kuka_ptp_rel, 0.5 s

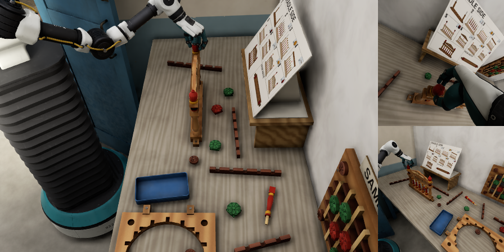R joints 47 -3 63 -31 -86 50, 637 -285 241, 0 1 -100, 61 -79 0, 32, tips 15 23 124, 24 70 125, 6 70 125, -10 41 65, -22 40 58. Torso joints 448. Base. Camera 13 -1303 1024, 33 60 -73, 84 -54 -6

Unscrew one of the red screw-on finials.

PTP_REL {A1 11.08, A2 -1.50, A3 -22.97, A4 -6.41, A5 -7.73, A6 32.24}
GRIP(31.4)
SET_ring({ring_x 0.0, ring_y -0.9, ring_z 0.1})
SET_little({little_x 0.3, little_y -1.0, little_z 1.6})
